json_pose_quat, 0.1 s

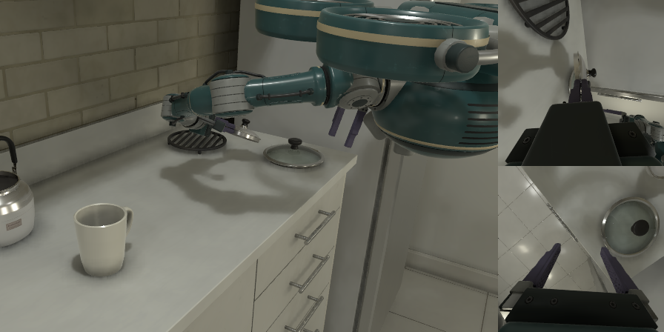R 274 75 114, -1 26 -97, 100 4 0, 80. L 390 348 109, 55 -73 -41, 25 -33 91, 2. Camera -850 676 523, 88 -28 -38, -28 -96 6
{"right": {"position": [0.274, 0.075, 0.114], "rotation": [0.095, -0.688, -0.713, -0.091], "gripper": 0.080}, "left": {"position": [0.390, 0.348, 0.109], "rotation": [0.515, 0.796, 0.267, 0.173], "gripper": 0.002}}

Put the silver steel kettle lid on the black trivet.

{"right": {"position": [0.274, 0.076, 0.114], "rotation": [0.095, -0.688, -0.713, -0.090]}, "left": {"position": [0.426, 0.366, 0.109], "rotation": [0.507, 0.761, 0.335, 0.225], "gripper": 0.000}}
